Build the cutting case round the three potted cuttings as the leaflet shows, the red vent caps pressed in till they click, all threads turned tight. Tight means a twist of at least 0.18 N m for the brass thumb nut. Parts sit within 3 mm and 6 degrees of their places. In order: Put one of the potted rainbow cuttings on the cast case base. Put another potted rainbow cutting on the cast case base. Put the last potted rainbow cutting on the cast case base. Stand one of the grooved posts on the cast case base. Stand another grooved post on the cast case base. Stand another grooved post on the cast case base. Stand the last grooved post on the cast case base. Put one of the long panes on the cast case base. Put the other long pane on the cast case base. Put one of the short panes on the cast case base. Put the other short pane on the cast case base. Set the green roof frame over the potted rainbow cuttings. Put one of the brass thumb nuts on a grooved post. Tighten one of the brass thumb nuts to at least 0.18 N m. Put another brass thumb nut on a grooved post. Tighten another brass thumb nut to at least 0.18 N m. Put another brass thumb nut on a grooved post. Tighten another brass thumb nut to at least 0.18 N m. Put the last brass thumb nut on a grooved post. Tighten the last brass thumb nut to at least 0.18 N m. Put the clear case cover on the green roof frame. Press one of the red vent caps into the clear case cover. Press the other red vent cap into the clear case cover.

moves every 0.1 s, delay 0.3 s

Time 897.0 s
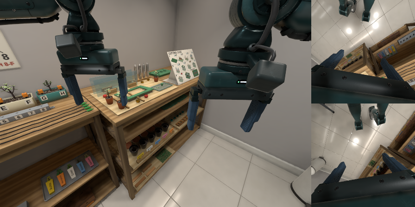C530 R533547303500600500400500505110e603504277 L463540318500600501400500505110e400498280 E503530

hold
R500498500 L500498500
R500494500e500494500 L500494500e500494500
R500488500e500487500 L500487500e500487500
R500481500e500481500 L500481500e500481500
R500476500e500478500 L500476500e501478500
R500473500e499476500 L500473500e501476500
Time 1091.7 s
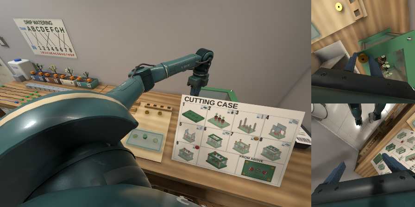C539 R577544250500600500440500580110e603502180 L552596385501600500563499577036e485554353 E553538

L500500500500477500500
hold
hold
L500500500500500500464
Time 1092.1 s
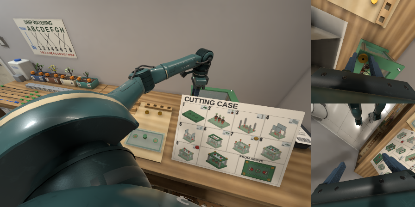C539 R577544250500600500440500580110e603502180 L552596385501600500499500600036e485555352 E553538

hold
hold
hold
L500500500500513500500
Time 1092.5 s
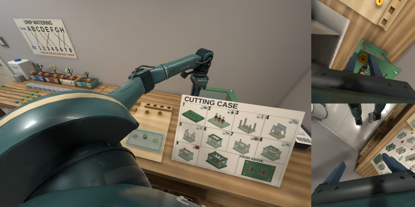C539 R577544250500600500440500580110e603502180 L552596385501600500497500600027e485555352 E553538

L500500500500534500500
L499500500500550500500
L499500500500556500500
L500500500500557500500
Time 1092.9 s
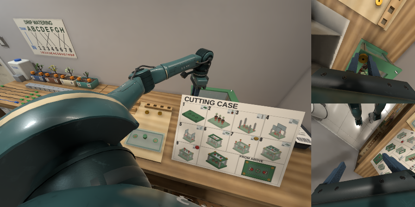C539 R577544250500600500440500580110e603502180 L552596385501600500509500600026e485555352 E553538

L500500500500557500500
L500500500501557500500
L500500501501557500500
L500500501500557500500
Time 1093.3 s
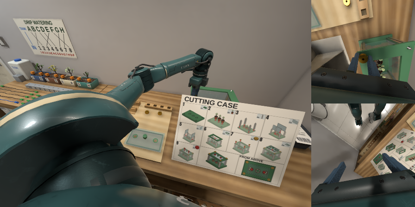C539 R577544250500600500440500580110e603502180 L552596385501600500577499563026e485554353 E553538

L500500501500557500500
L500500500501558499500
L500500500501558499500
L500500500500557500500
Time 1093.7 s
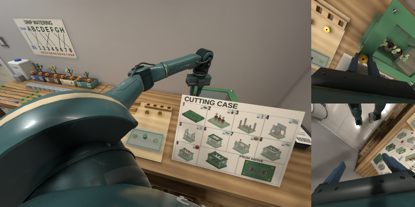C539 R577544250500600500440500580110e603502180 L552596385501600500599499487026e485553353 E553538

L501500500500557500500
L501500500500557500500
L500500500500557499500
L500500500500557499500
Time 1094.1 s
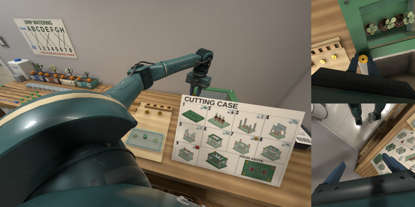C539 R577544250500600500440500580110e603502180 L552596385501600500558499419026e484552353 E553538

L500500500500557499500
L500500500500557500500
L500500500500557500500
L500500500500558500500
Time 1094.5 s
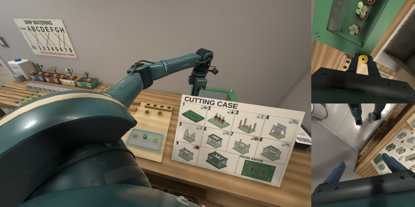C539 R577544250500600500440500580110e603502180 L552596385501600500481500402026e484551353 E553538

L500500500500558500500
L500500500500557500500
L500500500500557500500
L500500500500557500500
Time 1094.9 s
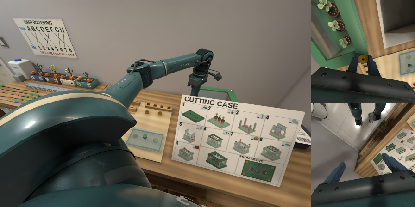C539 R577544250500600500440500580110e603502180 L552596385501600500415501447026e484550353 E553538

L500500500500557500500
L500500500500557500500
L500500500500557500500
L500500500500545500500
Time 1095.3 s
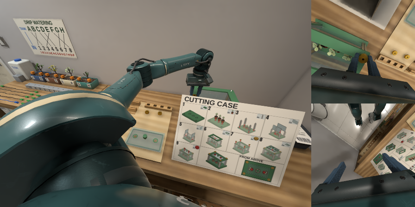C539 R577544250500600500440500580110e603502180 L552596385501600500403501525026e484549353 E553538

L500500500500524500500
hold
hold
hold
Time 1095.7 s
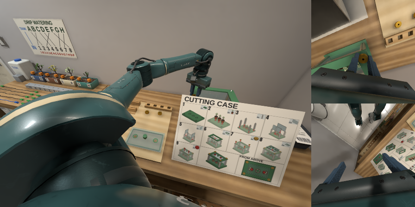C539 R577544250500600500440500580110e603502180 L552596385501600500442500581026e484549353 E553538

L500500500500500500510
hold
hold
hold
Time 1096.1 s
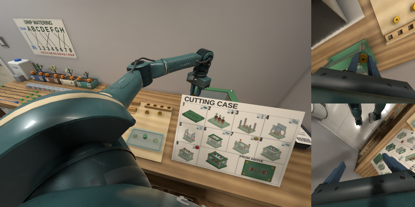C539 R577544250500600500440500580110e603502180 L552596385501600500444500583027e484549353 E553538

L500500500500487500500
L500500500500466500500
L500500500500450500500
L500500500500444500500
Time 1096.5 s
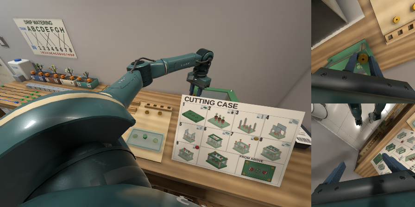C539 R577544250500600500440500580110e603502180 L552596385501600500439501579036e484549353 E553538

L500500500500443500500
L500500500500442500500
L500500500500442500500
L500500500500443500500
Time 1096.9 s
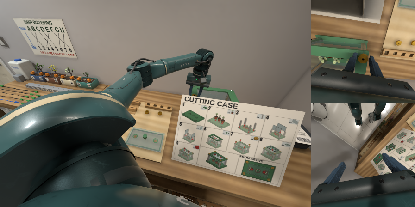C539 R577544250500600500440500580110e603502180 L552596385501600500401501516036e484549353 E553538

L500500500500443500500
L500500500500443500500
L500500500500443500500
L500500500500443500500
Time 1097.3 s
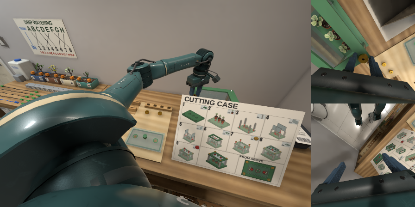C539 R577544250500600500440500580110e603502180 L552596385501600500421501439036e484550353 E553538

L500500500500443500500
L500500500500443500500
L500500500500443500500
L500500500500443500500
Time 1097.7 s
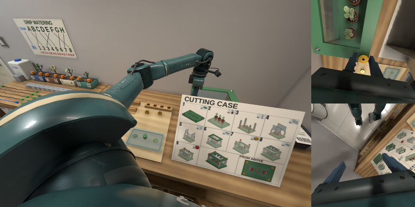C539 R577544250500600500440500580110e603502180 L552596386501600500491500400036e484551353 E553538

L500500500500443500500
L500500500500443500500
L500500499500443500500
L500501499500443500500
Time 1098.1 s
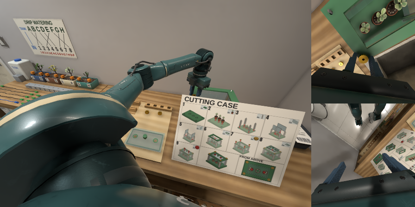C539 R577544250500600500440500580110e603502180 L552596386501600500573499432036e484552353 E553538

L500500500500443500500
L500500500500443500500
L500500500500442500500
L500500500499443500500
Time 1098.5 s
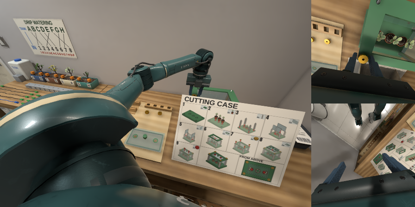C539 R577544250500600500440500580110e603502180 L552596385501600500600499497036e484553353 E553538

L500500500499443500500
L500500500500443500500
L500500500500443500500
L500500500500443500500
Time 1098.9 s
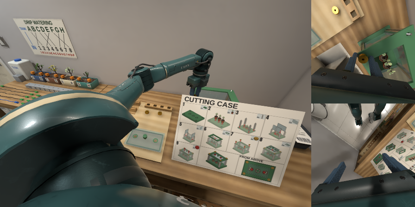C539 R577544250500600500440500580110e603502180 L552596385501600500563499578036e485554353 E553538

L500500500499455500500
L500500500500476500500
hold
hold
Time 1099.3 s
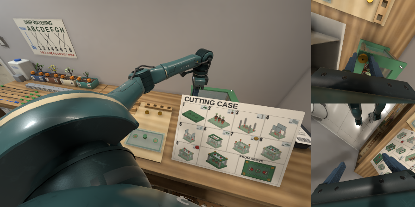C539 R577544250500600500440500580110e603502180 L552596385502600500503500600036e485556352 E553538

L500500500500501500465
hold
hold
hold
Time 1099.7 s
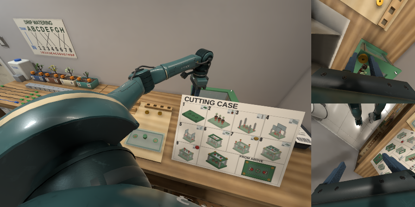C539 R577544250500600500440500580110e603502180 L552596385502600501496499600030e485556352 E553538

L500500500500512500500
L500500500500534500500
L500500500500550500500
L500500500500556500500
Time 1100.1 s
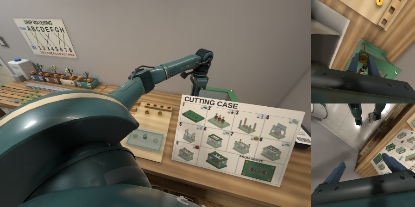C539 R577544250500600500440500580110e603502180 L552596385502600501502499600025e485556352 E553538

L500500500500557500500
L500500500500557500500
L500500500500557500500
L500500500501557500500
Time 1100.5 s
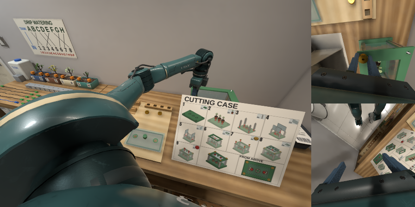C539 R577544250500600500440500580110e603502180 L552596385501600500570499571025e485554353 E553538

L500500500501557500500
L500500500500557500500
L500500501500558500500
L500500500500558500500
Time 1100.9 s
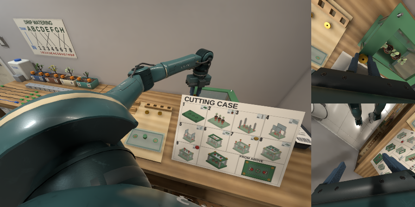C539 R577544250500600500440500580110e603502180 L552596385501600500600499498025e485553353 E553538

L500500500500557499500
L500500500500557499500
L500500500500557499500
L500500500501557500500
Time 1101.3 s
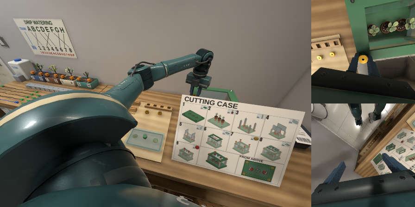C539 R577544250500600500440500580110e603502180 L552596385501600500567499425025e484552353 E553538

L500500500500557500500
L500500500500557500500
L500500500500557500500
L500500500500558500500
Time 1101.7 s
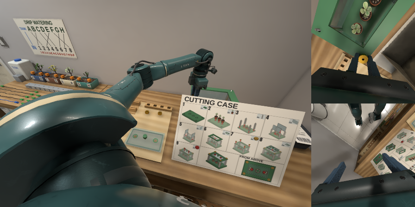C539 R577544250500600500440500580110e603502180 L552596385501600500491500400025e484551353 E553538

L500500500500557500500
L500500500500557500500
L500500500500557500500
L500500500500557500500
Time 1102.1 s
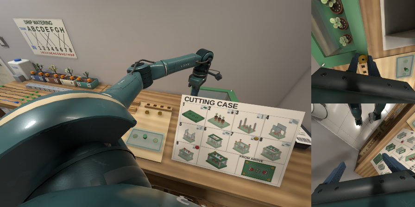C539 R577544250500600500440500580110e603502180 L552596385501600500422501438025e484550353 E553538

L500500500500557500500
L500500500500557500500
L500500500500557500500
L500500500500558500500
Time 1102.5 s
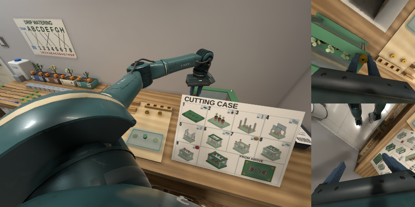C539 R577544250500600500440500580110e603502180 L552596385501600500401501514025e484549353 E553538

L500500500500545500500
L500500500500523500500
hold
L500500500500501500500
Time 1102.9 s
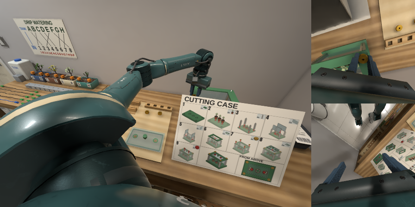C539 R577544250500600500440500580110e603502180 L552596385501600500438500579025e484549354 E553538

hold
hold
L500500500500500500510
hold
hold
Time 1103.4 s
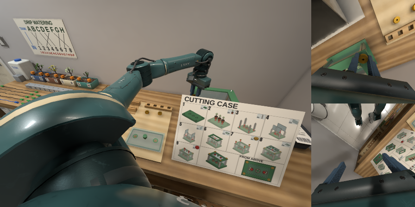C539 R577544250500600500440500580110e603502180 L552596385501600500443500582025e484549354 E553538

hold
L500500500500488500500
L500500500500466500500
L500500500500449500500
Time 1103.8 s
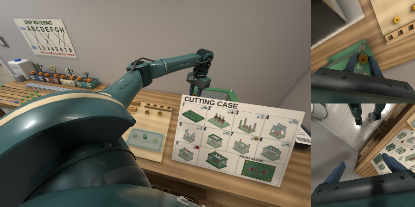C539 R577544250500600500440500580110e603502180 L552596385501600500443500582035e484549354 E553538

L500500500499444500500
L500500500499443500500
L500500500500443500500
L500500500500443500500
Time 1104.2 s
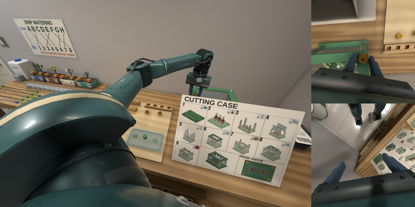C539 R577544250500600500440500580110e603502180 L552596385501600500406501535035e484549353 E553538

L500500500500443500500
L500501501500443500500
L500501500500443500500
L500500500500443500500
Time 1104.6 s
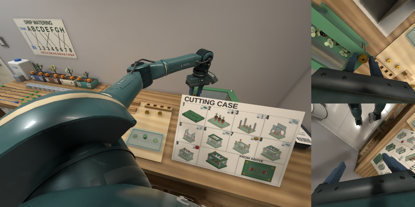C539 R577544250500600500440500580110e603502180 L552596385501600500410501456035e484550353 E553538

L500500500500443500500
L500500500500443500500
L500500500500443500500
L500499500500443500500
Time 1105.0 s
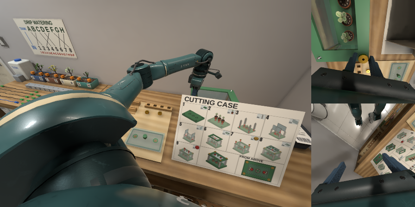C539 R577544250500600500440500580110e603502180 L552596386501600500471500404035e484551353 E553538

L500500499500443500500
L500500499499443500500
L500500500499443500500
L500500500500443500500
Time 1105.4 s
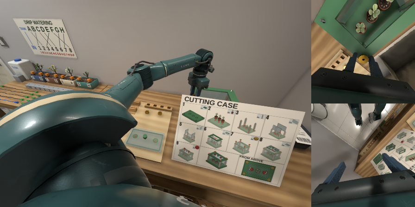C539 R577544250500600500440500580110e603502180 L552596385501600500558500419035e484552353 E553538

L500501500500443500500
L500500500500443500500
L500500500500443500500
L500500500500443501500
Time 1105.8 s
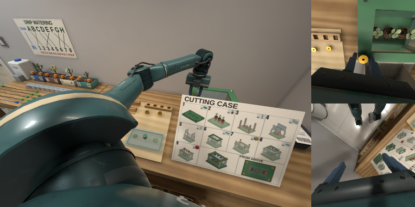C539 R577544250500600500440500580110e603502180 L552596385501600500597499476035e484553353 E553538

L500500500499443501500
L500500500499443500500
L500500500500443500500
L500500500500443500500
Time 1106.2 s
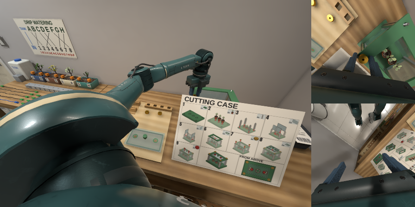C539 R577544250500600500440500580110e603502180 L552596385501600500584499555035e485554353 E553538

L500500500500443500500
L500501500500455500500
L500500500500477500500
hold
